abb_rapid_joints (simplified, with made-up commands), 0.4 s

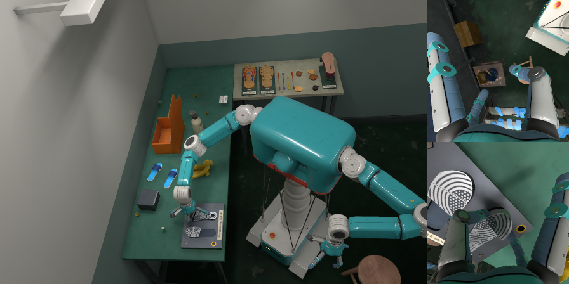R joints 47 44 -39 84 -119 97 -1, 514 -309 49, 0 0 -100, -81 -59 0, 46, tips 0 -29 123, 98 0 106, 0 30 123, -92 0 113. L joints 64 92 -62 136 -96 78 -50, 361 349 187, 18 4 -98, -35 -93 -10, 56, tips 0 35 123, 96 0 109, 0 -35 123, -93 0 111. Torso joints 393. Base. Camera 916 466 1598, -41 -49 -77, -64 76 -14
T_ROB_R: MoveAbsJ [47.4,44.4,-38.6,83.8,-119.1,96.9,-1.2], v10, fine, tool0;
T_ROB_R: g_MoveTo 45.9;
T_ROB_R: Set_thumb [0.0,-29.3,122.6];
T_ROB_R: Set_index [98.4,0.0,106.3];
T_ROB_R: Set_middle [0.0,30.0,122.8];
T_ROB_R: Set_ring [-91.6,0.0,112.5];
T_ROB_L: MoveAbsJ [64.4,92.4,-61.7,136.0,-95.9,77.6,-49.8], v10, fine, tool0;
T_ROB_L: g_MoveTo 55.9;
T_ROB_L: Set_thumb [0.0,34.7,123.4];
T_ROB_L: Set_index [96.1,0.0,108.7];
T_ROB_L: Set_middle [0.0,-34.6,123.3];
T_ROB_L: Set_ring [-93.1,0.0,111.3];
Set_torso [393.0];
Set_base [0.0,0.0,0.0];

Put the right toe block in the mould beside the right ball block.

T_ROB_R: MoveAbsJ [47.0,44.2,-39.0,83.8,-119.4,96.2,-1.5], v20, fine, tool0;
T_ROB_R: g_MoveTo 31.2;
T_ROB_R: Set_thumb [0.0,-7.9,113.0];
T_ROB_R: Set_index [98.7,0.0,106.0];
T_ROB_R: Set_middle [0.0,-3.0,106.2];
T_ROB_R: Set_ring [-94.8,0.0,109.3];
T_ROB_L: g_MoveTo 55.6;
T_ROB_L: Set_index [95.6,0.0,109.3];
T_ROB_L: Set_middle [0.0,-34.7,123.4];
T_ROB_L: Set_ring [-96.9,0.0,107.6];
Set_base [-0.1,0.0,0.0];
